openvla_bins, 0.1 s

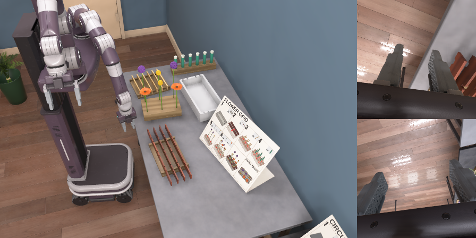R -433 -58 1253, 7 90 44, 98 -15 14, 94. L -276 45 1810, 1 69 72, 90 -32 30, 40. Base. Camera 1442, 0 -69 -72

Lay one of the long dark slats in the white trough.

128 129 128 128 128 128 255 128 128 128 128 128 128 108 144 113 127
